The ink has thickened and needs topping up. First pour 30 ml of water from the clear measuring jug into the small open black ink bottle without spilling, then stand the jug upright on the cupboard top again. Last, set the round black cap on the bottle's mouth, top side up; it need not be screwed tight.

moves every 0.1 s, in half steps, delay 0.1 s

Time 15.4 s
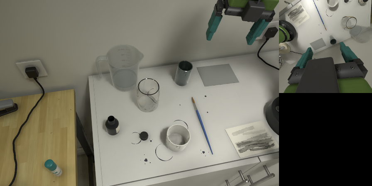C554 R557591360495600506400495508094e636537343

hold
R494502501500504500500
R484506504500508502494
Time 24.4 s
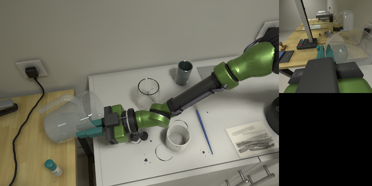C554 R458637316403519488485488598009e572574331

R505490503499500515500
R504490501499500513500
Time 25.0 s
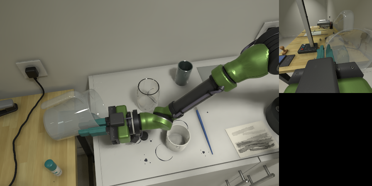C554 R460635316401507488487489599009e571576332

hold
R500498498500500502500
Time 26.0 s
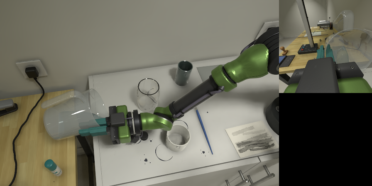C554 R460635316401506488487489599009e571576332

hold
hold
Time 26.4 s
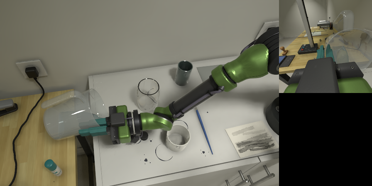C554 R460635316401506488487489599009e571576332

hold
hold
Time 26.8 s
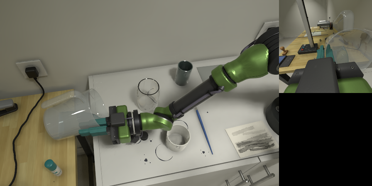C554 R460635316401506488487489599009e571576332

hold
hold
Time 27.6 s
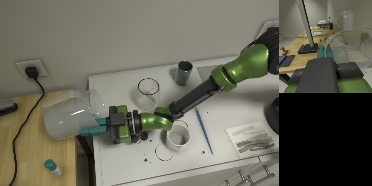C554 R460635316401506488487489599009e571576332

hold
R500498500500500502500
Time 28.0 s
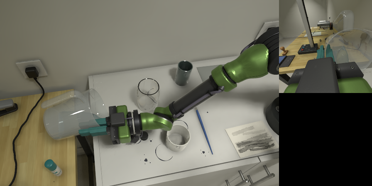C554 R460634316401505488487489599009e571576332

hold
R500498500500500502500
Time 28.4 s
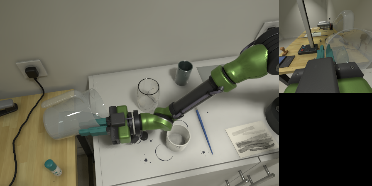C554 R460634316401504488487489599009e570576332

hold
hold
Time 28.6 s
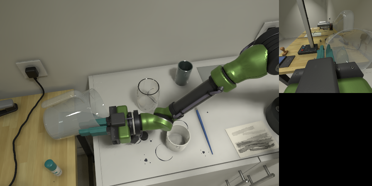C554 R460634316401504488487489599009e570576332

hold
hold
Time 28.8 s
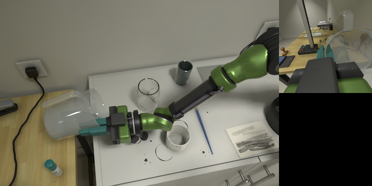C554 R460634316401504488487489599009e570576332

hold
hold
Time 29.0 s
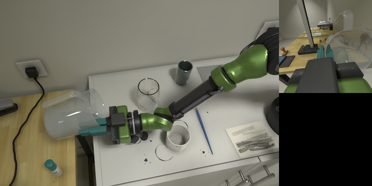C554 R460634316401504488487489599009e570576332

hold
hold
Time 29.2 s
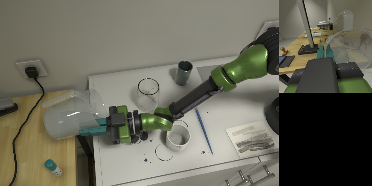C554 R460634316401504488487489599009e570576332

hold
hold
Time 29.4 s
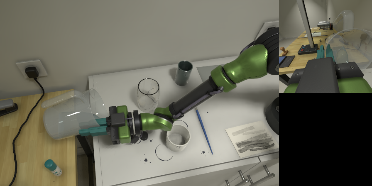C554 R460634316401504488487489599009e570576332

hold
hold
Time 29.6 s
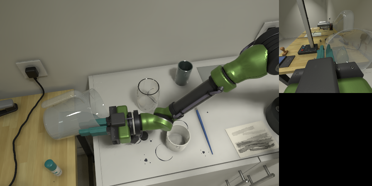C554 R460634316401504488487489599009e570576332

hold
hold
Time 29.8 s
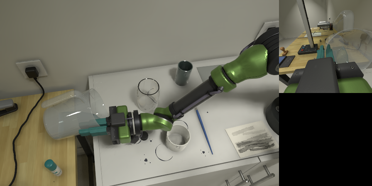C554 R460634316401504488487489599009e570576332

R500500500500500500500
R498502500501500498500
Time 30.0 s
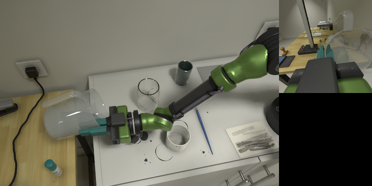C554 R460634316401504488487489599009e570576332

R498502499503500495500
R498502499503500495500
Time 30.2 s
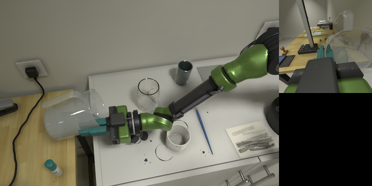C554 R460635316401506488487489599009e570576332

R496502499501500496500
R496502501501500496500
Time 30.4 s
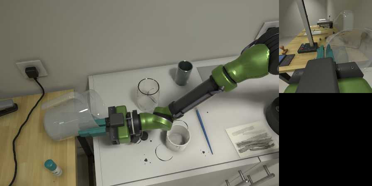C554 R459635316401509488487489598009e571576332

R498502500503500495500
R498502499503500493500
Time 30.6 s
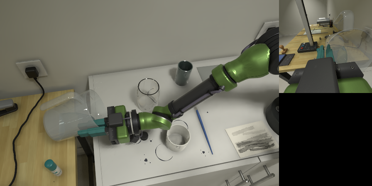C554 R459636316401511488487489598009e571575332

R496502499503500493500
R494504499504500489500
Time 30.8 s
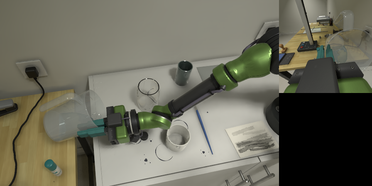C554 R459636316402514488486489598009e571575332

R494506499505500485500
R494506501506500480500
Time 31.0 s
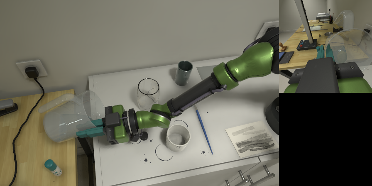C554 R458637316403519488485488598009e571574331

R496506507505500476500
R499502515507502476500
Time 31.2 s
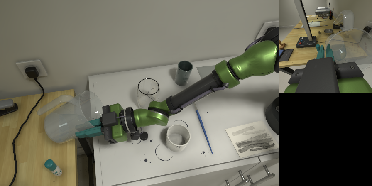C554 R457638316405528488484488598009e572573331

R504500528506504474500
R511500537505504470500
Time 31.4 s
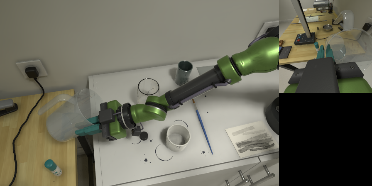C554 R458638318408538490484487598009e573572331

R516498550507506468500
R522498559507506468500
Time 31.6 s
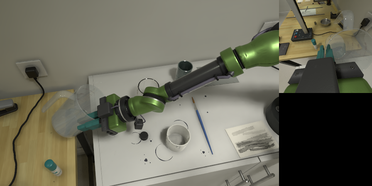C554 R459638322413549492484488598009e574570332

R528498565507506470500
R531500571505506468500
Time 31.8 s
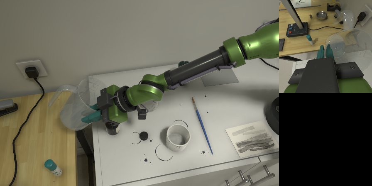C554 R462638329420560496485487598009e576568335

R533500572505508468500
R539504577505508468500
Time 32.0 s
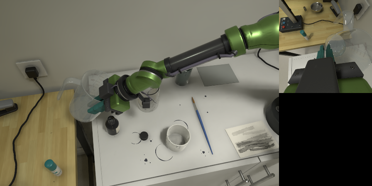C554 R465638337428570499486488598009e577566338

R541504579505508468500
R543502580502508467500
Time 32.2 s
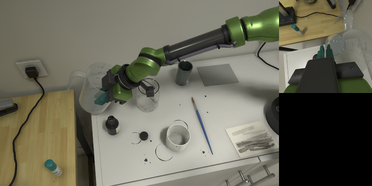C554 R470639345437578502488488598009e577565341

R543502578502508467500
R545502578503508469500
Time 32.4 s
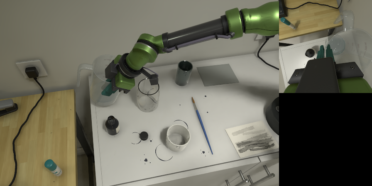C554 R474639354448585504489489599009e578565345

R547504577503508469500
R541510570502506473500
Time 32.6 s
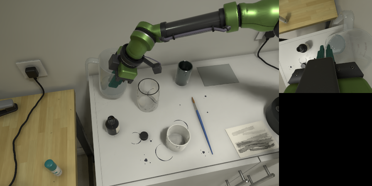C554 R479639362459591506491489599009e577565347

R532520558501506479500
R517526537501504487500
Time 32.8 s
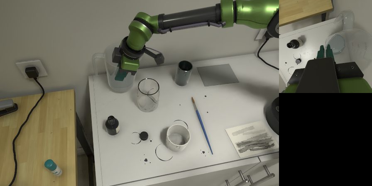C554 R484641370469595507492490599009e576567350

R504528518
R501526506
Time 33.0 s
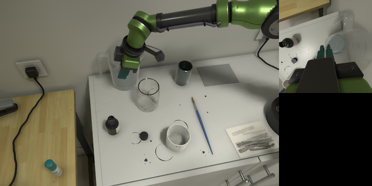C554 R485644373472596507493490599009e575569352

R500516500
R500508500
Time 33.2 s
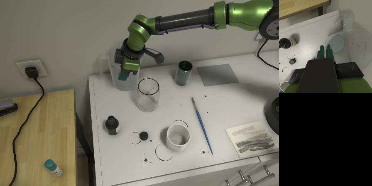C554 R485647373472596507493490599009e574570353

hold
hold
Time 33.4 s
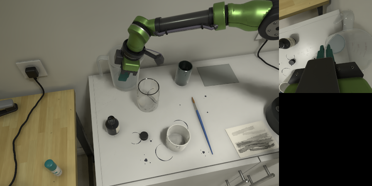C554 R485647373472596508493490599009e574570353

hold
hold
